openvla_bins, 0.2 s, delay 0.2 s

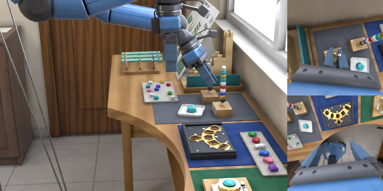R 69 -90 1178, 4 94 35, 2 35 -94, 94. L 225 -49 1502, 54 83 11, -34 33 -88, 15. Base. Camera 553, -3 -94 -35

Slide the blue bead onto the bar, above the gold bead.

128 128 128 128 128 128 255 128 128 128 128 128 128 82 128 128 128
